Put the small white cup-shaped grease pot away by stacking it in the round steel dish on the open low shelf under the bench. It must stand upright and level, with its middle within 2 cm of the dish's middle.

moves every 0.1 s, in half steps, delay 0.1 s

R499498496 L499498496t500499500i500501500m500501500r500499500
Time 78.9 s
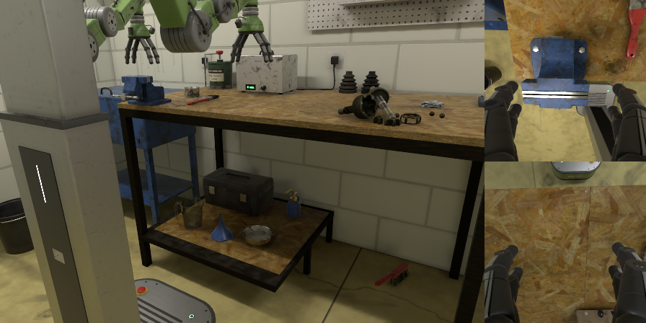C519 R507514585500600500416500554126t518426647i518574647m482574647r482426647e478473516 L390514628500600500584500446126t518574647i518426647m482426647r482574647e378479557

R520498486504506499500 L505494503502502498500t500494500i500506500m500506500r500494500
R552498471510512496500 L512490512505506493500t500488500i500512500m500512500r500488500
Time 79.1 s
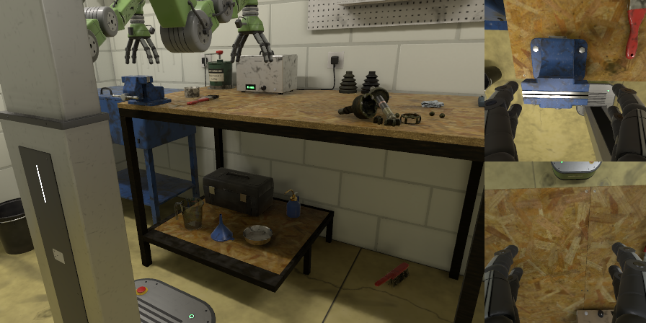C519 R508514584500600501416500555126t518426647i518574647m482574647r482426647e479474516 L391514629500600500584500446126t518572647i518428647m482428647r482572647e378479557

R581500452513520494500 L520486521509510490500i500509500m500509500r500491500
R599500438515526491500 L524486524510512488500t500494502i500510503m500510503r500490503
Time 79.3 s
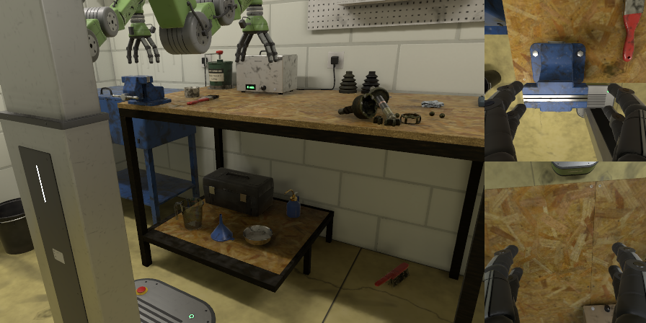C519 R514514582502600504419499558126t518426647i518574647m482574647r482426647e480475514 L392513630503600502583499444113t518565647i518435647m482435647r482565647e378479558

R605500427515528491500 L527488528512512488500t500504500i500501500m500501500r500499500
R602500422514528489500 L528490532514514485500t500501499i500501499m500501499r500499499
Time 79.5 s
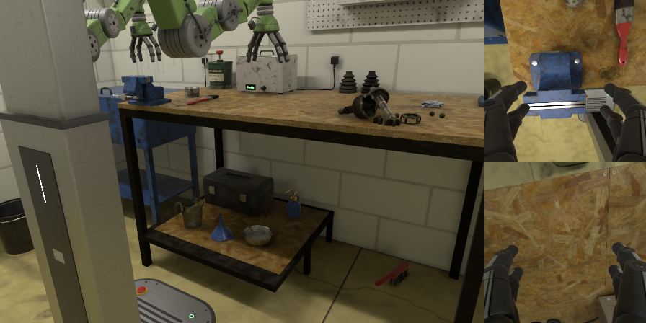C519 R524514575505599509425498566126t518426647i518574647m482574647r482426647e483479509 L395512634507600505580497440107t518562648i518439648m482439648r482561648e379480560

R595500415514528487500 L528492536513516483500t500499498e501510520
R590500409512528490500 L531496537513516483500t500497500i500502500m500502500r500498500
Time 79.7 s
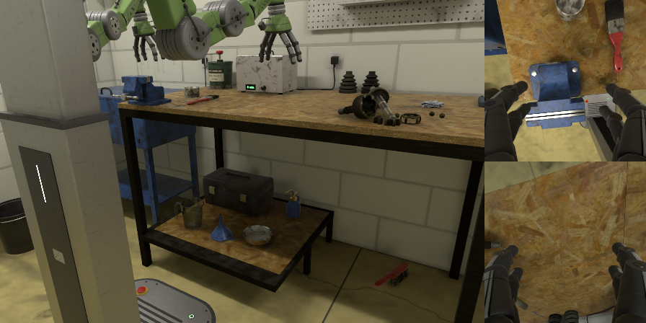C519 R535514567510599514432497573126t518426647i518574647m482574647r482426647e486483504 L398511637513599509577496436108t518564647i518439647m482439647r482561647e379482562

R583498403510528490500e515524447 L531502539513516483500t500487502i500518502m500518502r500482502e502506514
R578498399509528490500 L533504541515516483500t500499500i500499500m500499500r500501500
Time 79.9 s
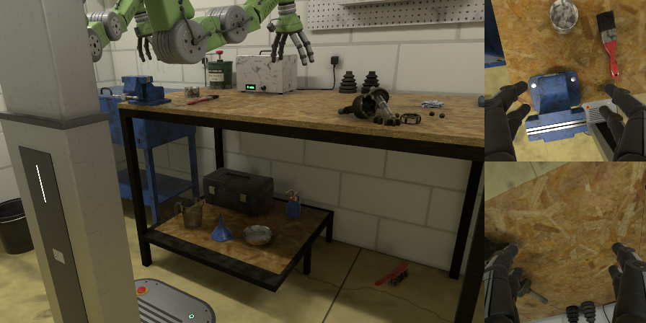C519 R544514558515597517439495579126t518426647i518574647m482574647r482426647e488488498 L401511642519597512573495432105t518562647i518441647m482441647r482559647e379482564

R571500394506528489500 L531510539515516483500i500495499m500495499r500505499
R566500389506530489500 L531514537515516481500t500505499i500491498m500491498r500509498
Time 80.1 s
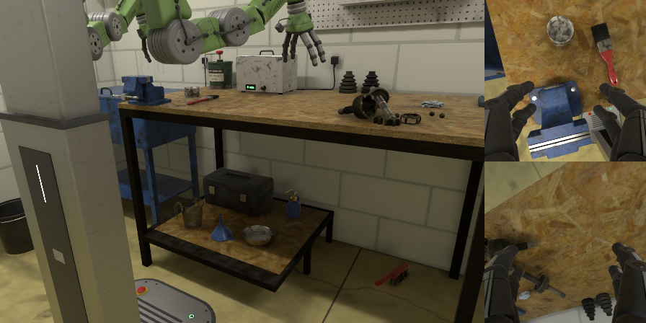C519 R552514548520596519447495585126t518426647i518574647m482574647r482426647e489490492 L405511646525595516568494427096t518557647i518445648m482445648r482555648e379482566

R558500387507528491500 L529518538515516481500
R551500382505528491500 L529522538515516483500
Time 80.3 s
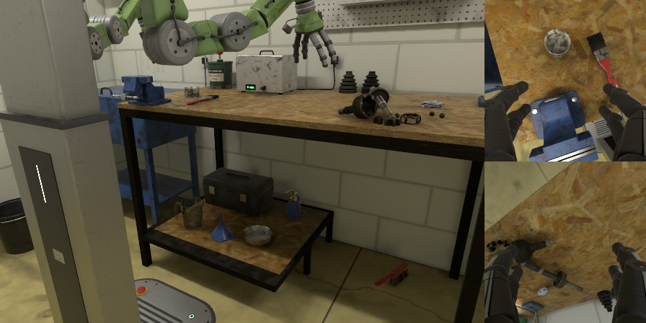C519 R561514533527595519458494591126t518426647i518574647m482574647r482426647e489494484 L409513652534592519562493422105t518561647i518440647m482440647r482560647e378486569

R540500379503528491500 L528524536515516483500
R534500379503530491500 L528526534515516483500
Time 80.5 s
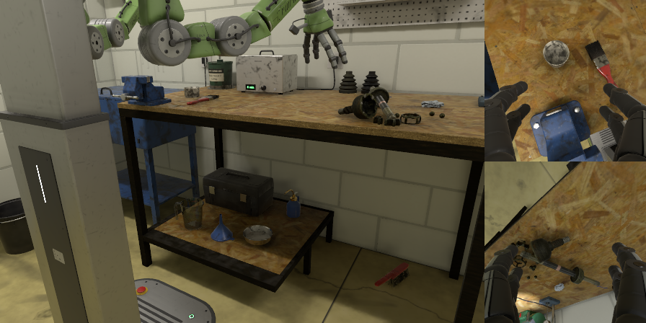C519 R565514521531593517467493594126t518426647i518574647m482574647r482426647e489497478 L413516656540589521557494418105t518561647i518439646m482439646r482561646e378489571

R525498376501530494500 L526530534515516481500
R517500373501528494500 L526534534513514482500
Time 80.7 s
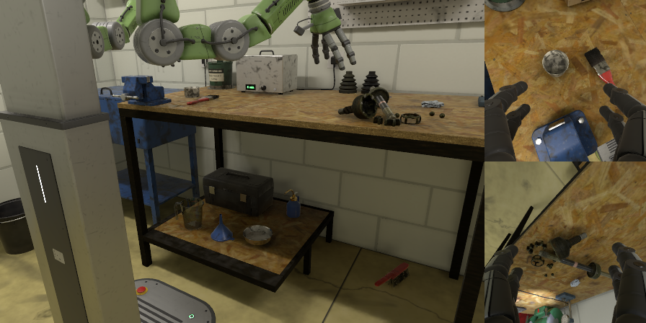C519 R568514512535592516475493597126t518426647i518574647m482574647r482426647e488498476 L415518659545586523553495415105t518561647i518439646m482439646r482561646e378490572

R509500373499528494500 L523534530513514483500
R500500372499528496500 L521534529514514485500
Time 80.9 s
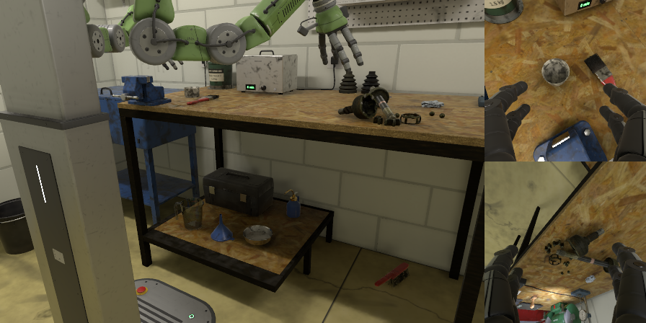C519 R570514495539591512487493599126t518426647i518574647m482574647r482426647e485501469 L419522663553581524547495412105t518561647i518439646m482439646r482561646e377493574

R491498374500528498500 L519532525514514485500
R483500375500528498500 L516532524512512486500
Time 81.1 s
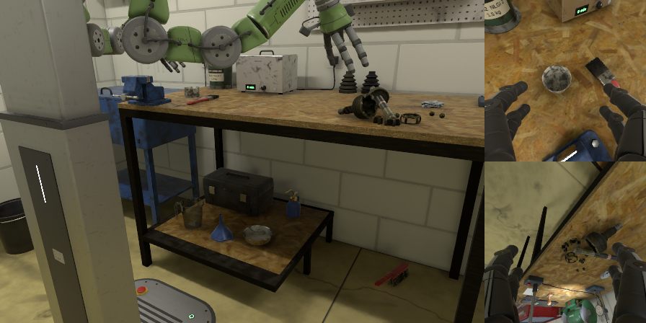C519 R570514485540591509494492600126t518426647i518574647m482574647r482426647e484502467 L420525665557578525543497410105t518561647i518439646m482439646r482561646e377494575

R477500388498526498500 L516528520510510486500
R474500405498524500500 L513524516508510488500
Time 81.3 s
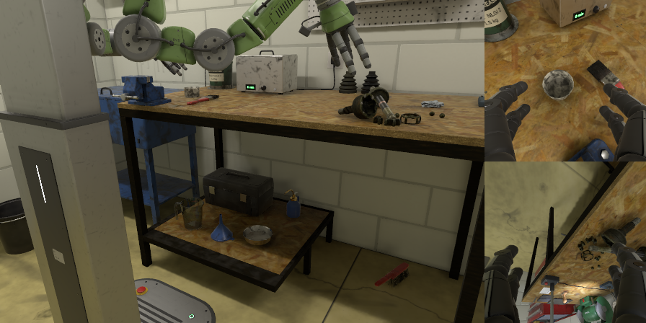C519 R567514470542590505506492600126t518426647i518574647m482574647r482426647e480504462 L423529669563574525538498408105t518561647i518439646m482439646r482561646e377496577

R479500435498516500500 L510518510507508493500
R489500469
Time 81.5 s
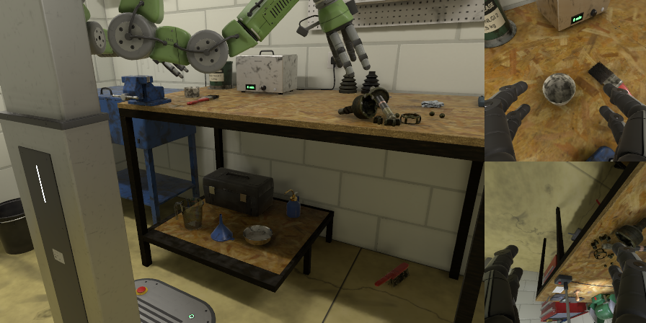C519 R565514464542591502512492599126t518426647i518574647m482574647r482426647e478504461 L424530670565572524536499407105t518561647i518439646m482439646r482561646e376496578

hold
hold
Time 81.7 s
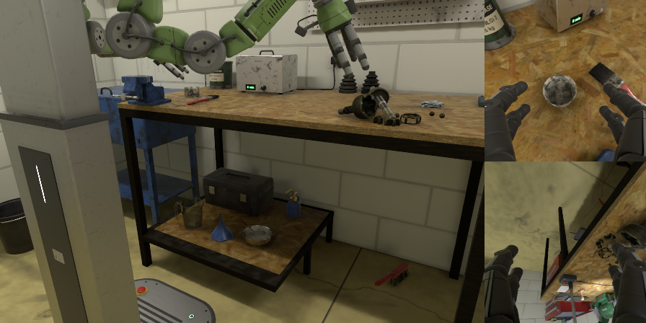C519 R564514462543590501513493599126t518426647i518574647m482574647r482426647e477504460 L424531670566571524535500406105t518561647i518439646m482439646r482561646e376496578

hold
hold
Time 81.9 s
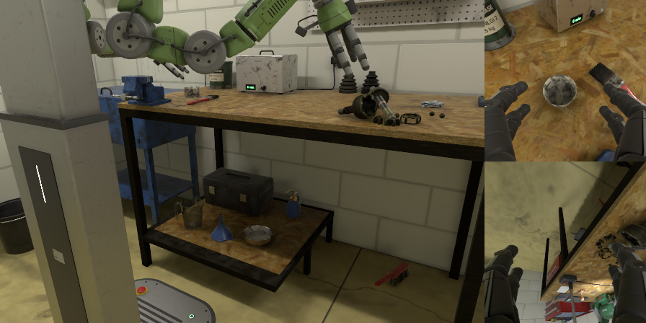C519 R564514462542591501513493599126t518426647i518574647m482574647r482426647e477504460 L424531670566571525535500406105t518561647i518439646m482439646r482561646e376496578

Re510510500 Le498514500
L497496496
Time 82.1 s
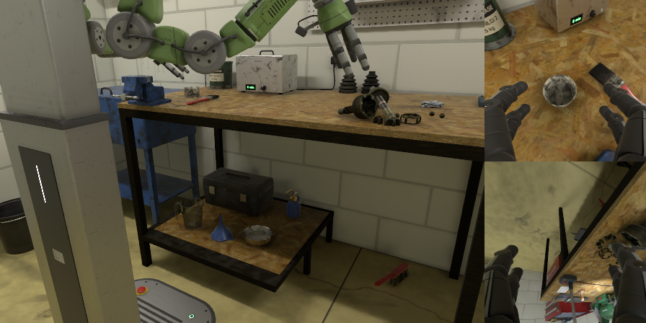C519 R564514462542591501513493599126t518426647i518574647m482574647r482426647e478505460 L424531670566571525535500406105t518561647i518439646m482439646r482561646e376497578

R499498496
hold
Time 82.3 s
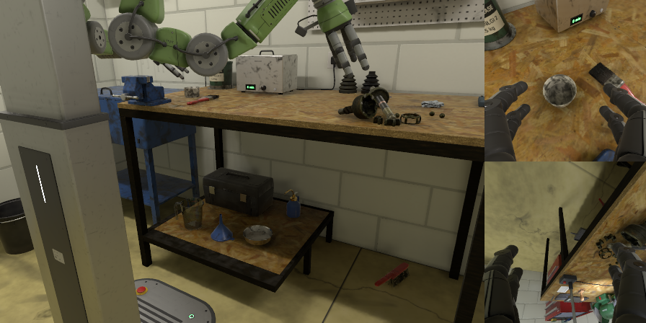C519 R564514462542591501513493599126t518426647i518574647m482574647r482426647e478506460 L424531670566571525535500406105t518561647i518439646m482439646r482561646e376497578

hold
hold
L510516512t500499500i500501500m500501500r500499500
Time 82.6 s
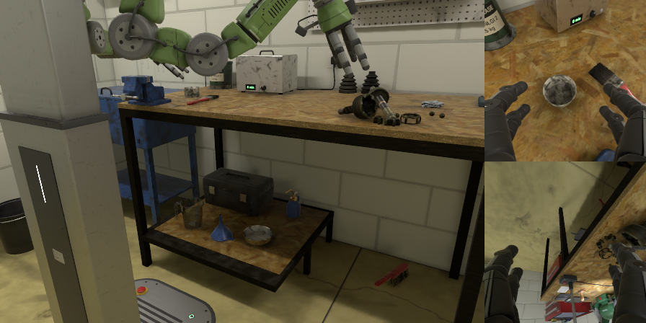C519 R564514462542591501513493599126t518426647i518574647m482574647r482426647e478505460 L424531670566571525535500406105t518561647i518439646m482439646r482561646e376497578

L525536526t500496500i500503500m500503500r500497500
R500500500 L533552529t500495500i500505501m500505501r500495501
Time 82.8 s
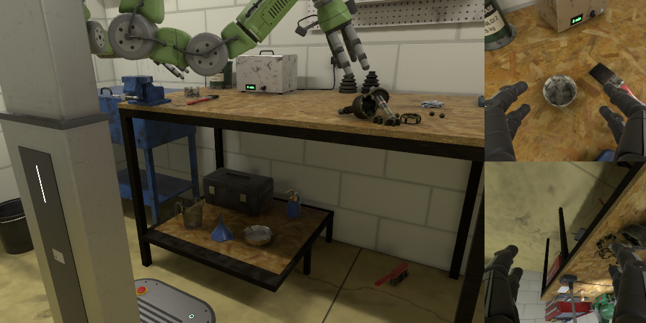C519 R564514461542591501513493599126t518426647i518574647m482574647r482426647e478505460 L425532671566571525535500406105t518560647i518439646m482439646r482561646e377497579

L536556522502498500500t500493500i500508501m500508501r500492501
L533552515t500498500i500504500m500504500r500496500
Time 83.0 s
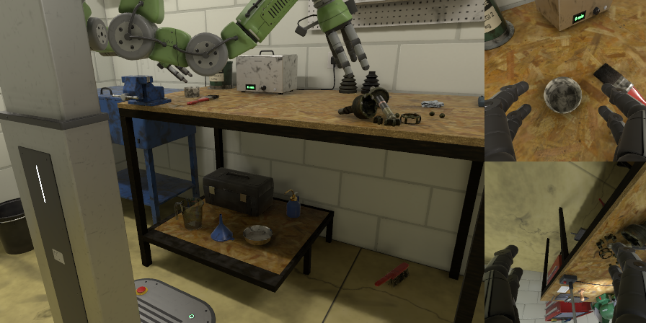C519 R564514462542591501513493599126t518426647i518574647m482574647r482426647e478505460 L428537674566571524535500406099t518557647i518442647m482442647r482558647e378495582

L530544509t500499500i500504500m500504500r500496500
L523534506t500499500
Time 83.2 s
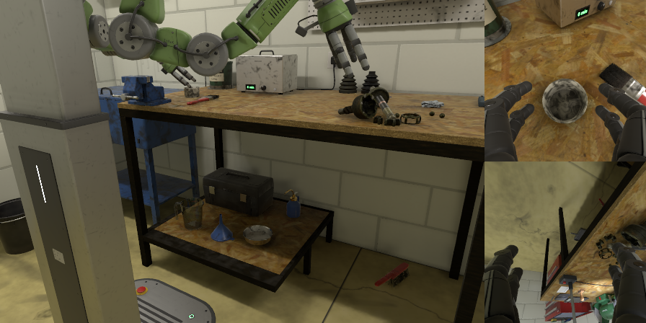C519 R564514462542591501513493599126t518426647i518574647m482574647r482426647e478506460 L433544677566571525535500406092t518554647i518446647m482446647r482554647e381494585

L517526503t500498500
L508512501t500499500i500502500m500502500r500498500
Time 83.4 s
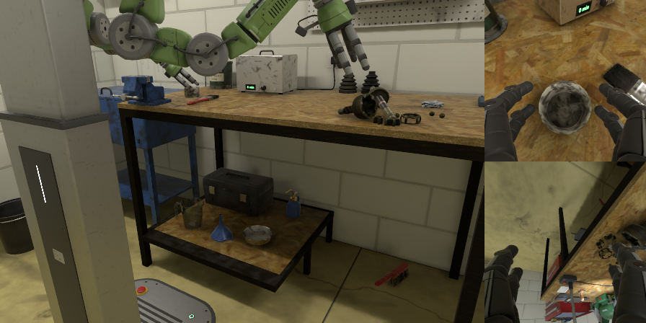C519 R564514462542591501513493599126t518426647i518574647m482574647r482426647e478506460 L435547677566571525535500406091t518554647i518447647m482447647r482553647e382494585

Lt500496500i500509500m500509500r500491500
L500498498t500499500i500501500m500501500r500499500
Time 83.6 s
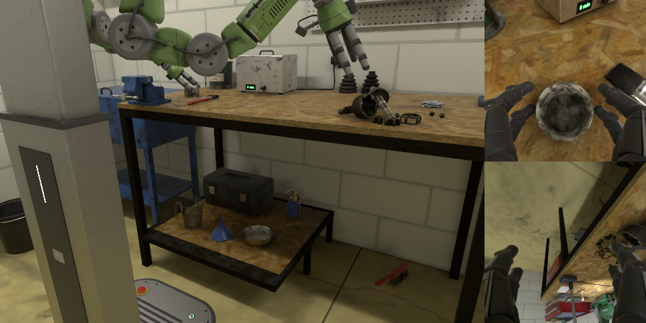C519 R564514462542591501513493599126t518426647i518574647m482574647r482426647e478506460 L436549678566571525536500407088t518553647i518449647m482449647r482551647e382493586

Lt500495500i500506500m500506500r500494500
Lt500499500i500501500m500501500r500499500
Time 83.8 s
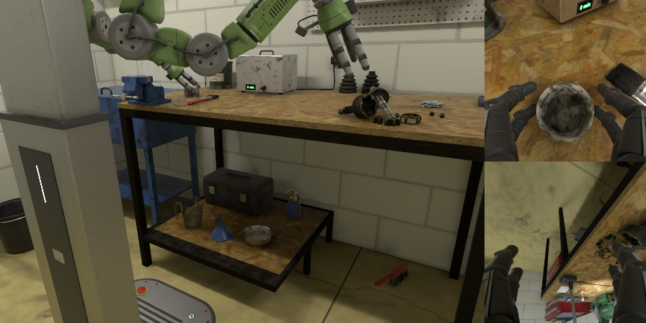C519 R564514462542591501513493599126t518426647i518574647m482574647r482426647e478506460 L436549678566571525536500407080t518549647i518453647m482453647r482547647e382493586

Lt500496500i500504500m500504500r500496500
Lt500496500
Lt500495500
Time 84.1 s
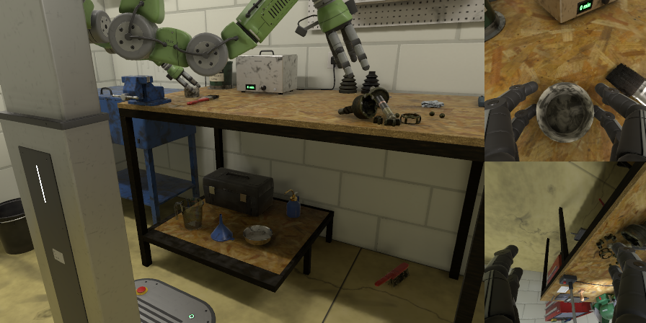C519 R564514462542591501513493599126t518426647i518574647m482574647r482426647e478506460 L436549678566571525536500407077t518548647i518455647m482454647r482546647e382493586

Lt500499500i500503500m500503500r500497500
Lt500497500i500508499m500509499r500491499
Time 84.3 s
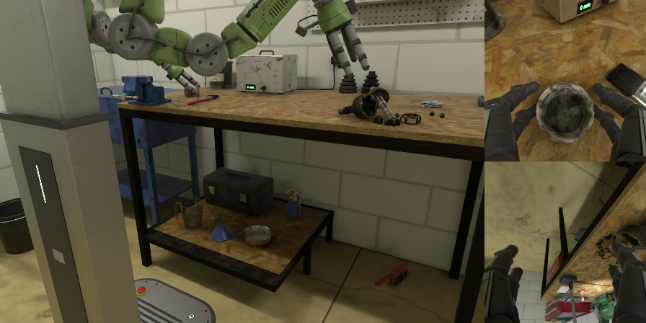C519 R564514462542591501513493599126t518426647i518574647m482574647r482426647e478506460 L436549678566571525536500407073t518545647i518456647m482455647r482545647e383493586

Lt500497500
L497494496t500499500i500498500m500500499r500500499
